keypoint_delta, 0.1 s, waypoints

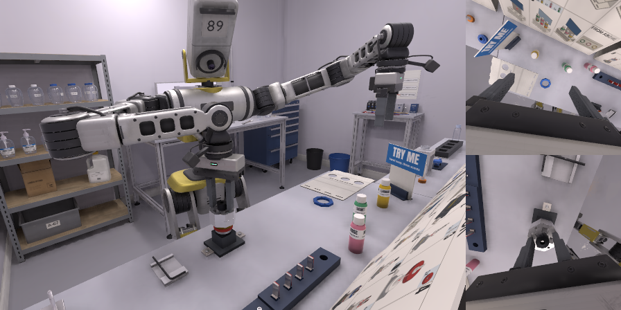R -38 279 543, 0 100 0, -91 0 42, 36. L 414 114 686, 0 100 0, -66 0 -75, 110. Base. Camera 394, -1 28 96, 100 4 0

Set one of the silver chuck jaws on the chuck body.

R504485498500500500499500499 L500500501497499500500500498 B500500500
